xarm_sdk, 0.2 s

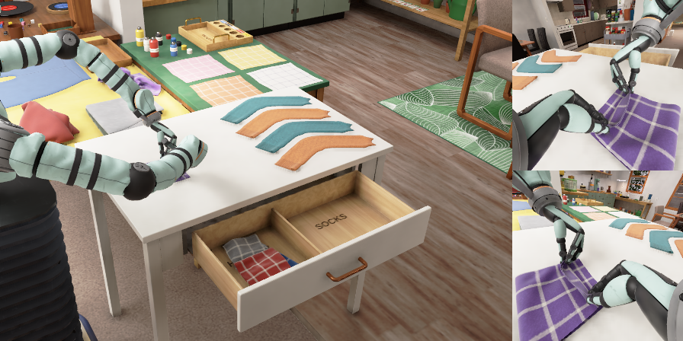R 570 -57 878, -37 44 -82, 86 49 -13, 0, tips 12 33 106, 16 41 105, 4 41 107. L 570 44 879, -37 -44 -82, -86 50 13, 0, tips 12 -32 106, 18 -41 105, 6 -43 107. Base. Camera -39 -1422 1853, 46 70 -55, 84 -54 2
right.set_servo_cartesian([570.3, -57.1, 878.1, -171.0, -34.2, 114.5])
right.set_gripper_position(0)
right.move_thumb(11.9, 32.8, 105.6)
right.move_index(15.8, 41.4, 105.1)
right.move_middle(4.2, 41.1, 106.6)
left.set_servo_cartesian([569.6, 44.0, 879.0, 171.1, -34.1, -114.9])
left.set_gripper_position(0)
left.move_thumb(12.3, -32.0, 106.3)
left.move_index(17.8, -40.5, 105.0)
left.move_middle(6.3, -42.8, 107.1)
base.move(0.0, 0.0, 0.0)

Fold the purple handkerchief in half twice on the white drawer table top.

right.set_servo_cartesian([575.9, -57.4, 875.1, -168.5, -35.0, 113.2])
right.set_gripper_position(1)
right.move_thumb(14.2, 53.9, 97.4)
right.move_index(16.2, 29.5, 100.6)
right.move_middle(4.2, 33.8, 102.9)
left.set_servo_cartesian([573.8, 43.9, 875.3, 168.3, -35.4, -113.4])
left.move_thumb(14.9, -57.3, 97.1)
left.move_index(16.4, -27.1, 98.8)
left.move_middle(4.5, -33.6, 102.5)
base.move(0.0, 0.3, 0.0)
